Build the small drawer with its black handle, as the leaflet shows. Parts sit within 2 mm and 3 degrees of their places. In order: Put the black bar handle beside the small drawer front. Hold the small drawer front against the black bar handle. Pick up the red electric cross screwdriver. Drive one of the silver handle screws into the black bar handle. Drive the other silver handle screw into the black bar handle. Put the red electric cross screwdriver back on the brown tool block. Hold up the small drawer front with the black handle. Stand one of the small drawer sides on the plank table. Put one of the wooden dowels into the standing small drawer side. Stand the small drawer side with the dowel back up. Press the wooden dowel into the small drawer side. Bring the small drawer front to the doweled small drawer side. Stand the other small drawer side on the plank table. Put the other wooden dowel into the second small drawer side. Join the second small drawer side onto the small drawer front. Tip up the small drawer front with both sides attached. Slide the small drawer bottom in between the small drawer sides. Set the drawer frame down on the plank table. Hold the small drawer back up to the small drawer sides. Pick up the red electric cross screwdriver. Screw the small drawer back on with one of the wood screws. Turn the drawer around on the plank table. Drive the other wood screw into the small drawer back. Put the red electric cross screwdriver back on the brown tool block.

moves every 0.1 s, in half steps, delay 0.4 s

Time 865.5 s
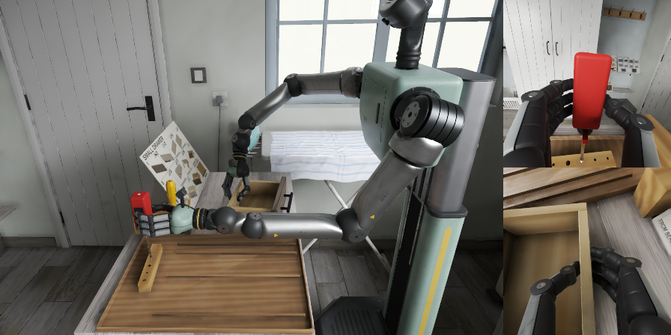C525 R480664540489577437402503521009t500485644i523512646m500511646r477511646e545574623 L420631455400497509509499600035t500528645i523475647m500475646r477475645e569640454

hold
L504508500
hold
hold
hold
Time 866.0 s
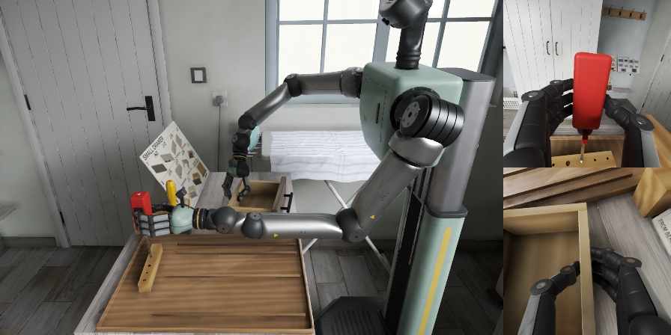C525 R480664540489577437402504521009t500485644i523512646m500511646r477511646e545574623 L420631456400497509509499600035t500528645i523475647m500475646r477475645e569640454

hold
hold
hold
hold
hold
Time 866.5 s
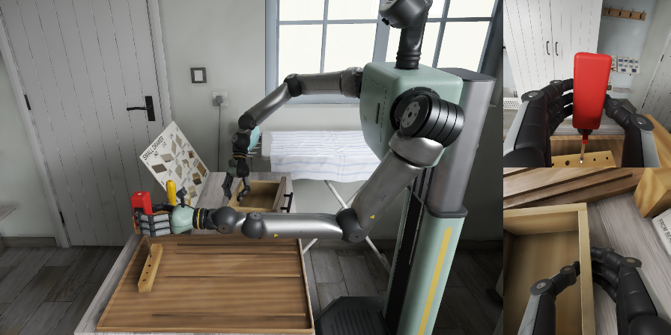C525 R480664540489577437402504521009t500485644i523512646m500511646r477511646e545574623 L420631456400497509509499600035t500528645i523475647m500475646r477475645e569640455

hold
hold
hold
hold
hold
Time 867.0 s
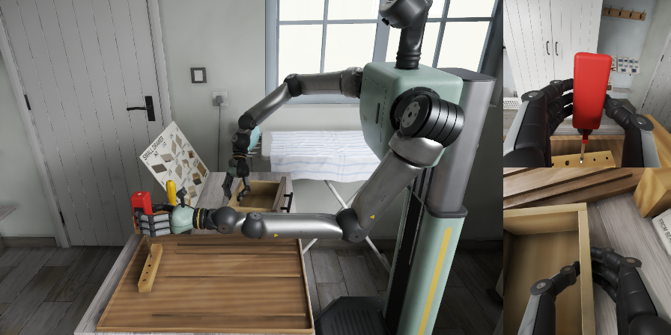C525 R480664540489577437402504521009t500485644i523512646m500511646r477511646e545574623 L420631456400497509509499600035t500528645i523475647m500475646r477475645e569640455

hold
hold
hold
hold
hold
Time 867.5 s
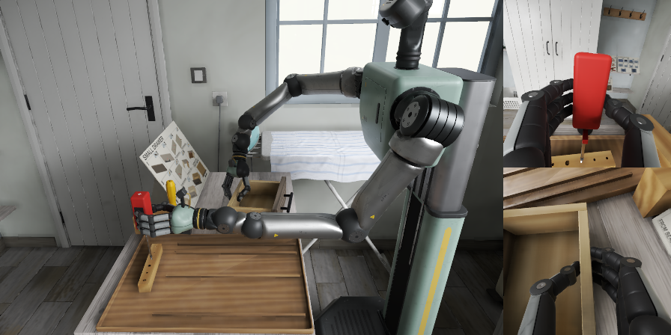C525 R480664540489577437402504521009t500485644i523512646m500511646r477511646e545574623 L420631456400497509509499600035t500528645i523475647m500475646r477475645e569640455

hold
hold
hold
hold
hold
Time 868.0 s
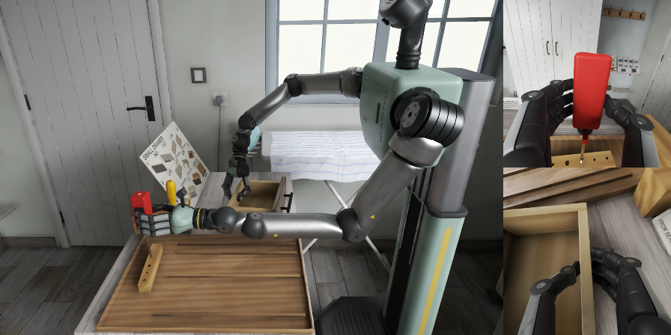C525 R480664540489577437402504521009t500485644i523512646m500511646r477511646e545574623 L420631456400497509509499600035t500528645i523475647m500475646r477475645e569640455

hold
hold
hold
hold
hold
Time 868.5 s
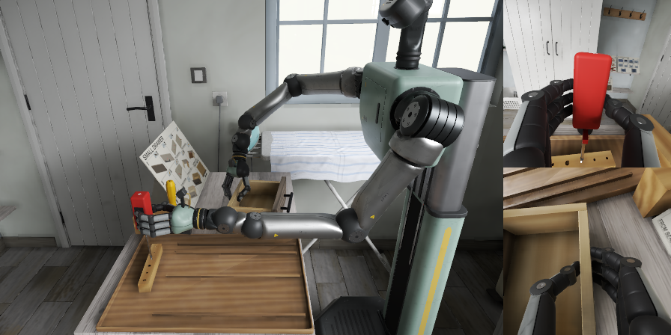C525 R480664540489577437402504521009t500485644i523512646m500511646r477511646e545574623 L420631456400497509509499600035t500528645i523475647m500475646r477475645e569640455

hold
hold
hold
hold
hold
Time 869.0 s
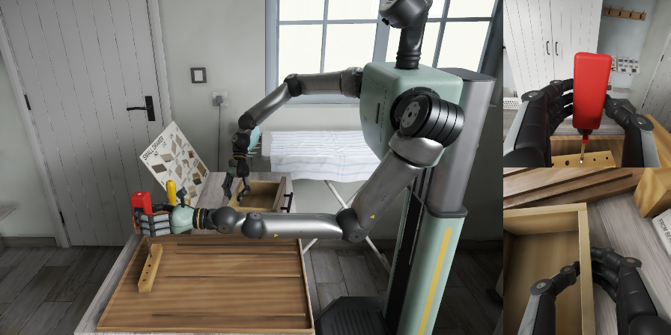C525 R480664540489577437402504521009t500485644i523512646m500511646r477511646e545574623 L420631456400497509509499600035t500528645i523475647m500475646r477475645e569640455

hold
hold
hold
hold
hold
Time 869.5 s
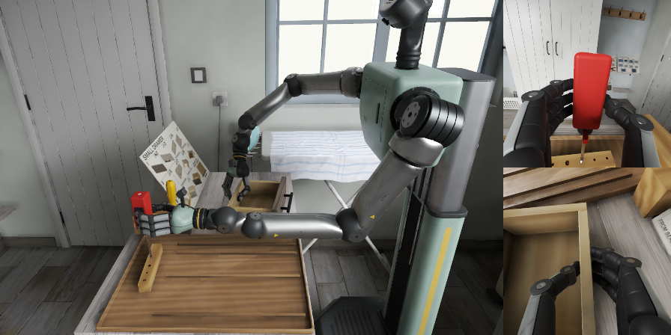C525 R480664540489577437402504521009t500485644i523512646m500511646r477511646e545574623 L420631456400497509509499600035t500528645i523475647m500475646r477475645e569640455

hold
hold
hold
hold
Lt500465484m500521492r500522492
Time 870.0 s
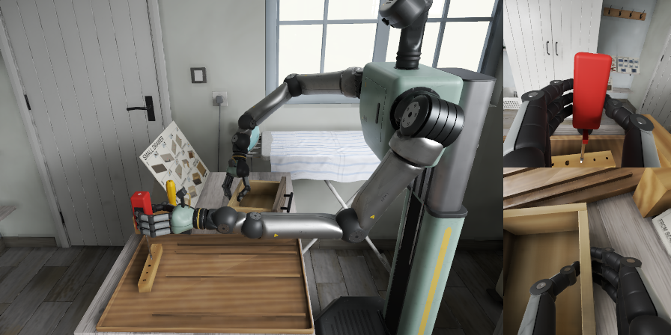C525 R480664540489577437402504521009t500485644i523512646m500511646r477511646e545574623 L420631456400497509509499600035t500528645i523475647m500475646r477475645e569640455

hold
hold
hold
hold
hold
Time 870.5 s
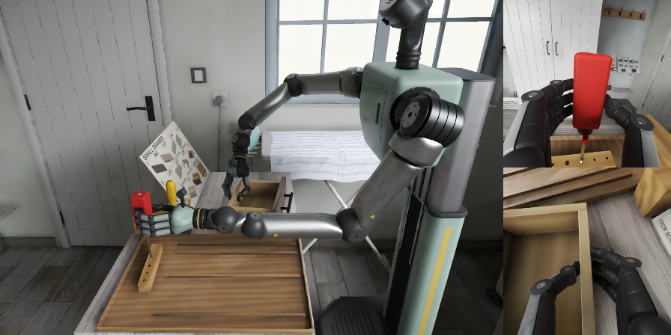C525 R480664540489577437402504521009t500485644i523512646m500511646r477511646e545574623 L420631456400497509509499600035t500528645i523475647m500475646r477475645e569640455

hold
hold
hold
hold
hold
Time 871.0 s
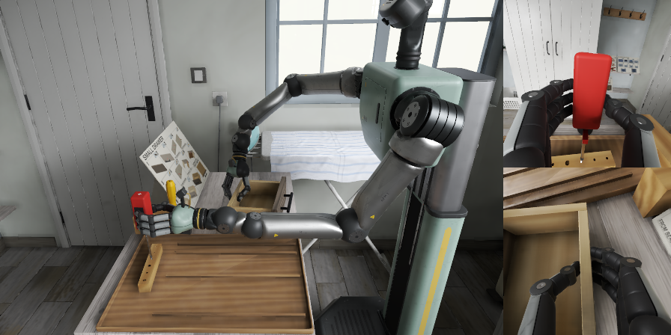C525 R480664540489577437402504521009t500485644i523512646m500511646r477511646e545574623 L420631456400497509509499600035t500528645i523475647m500475646r477475645e569640455

hold
hold
hold
hold
Le498500480
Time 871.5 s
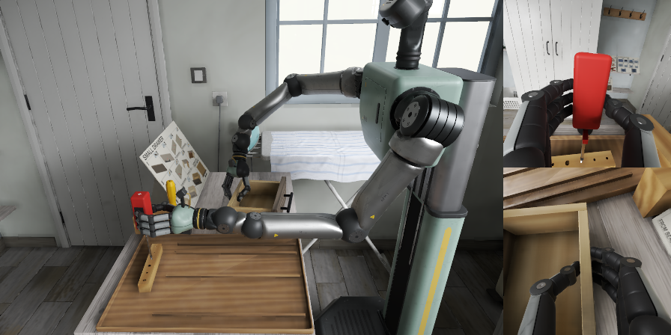C525 R480664540489577437402504521009t500485644i523512646m500511646r477511646e545574623 L420631456400497509509499600035t500528645i523475647m500475646r477475645e569640455

Le498502454
Le496502439
L503510498e494498436
Le491492435
L503510498e490488436
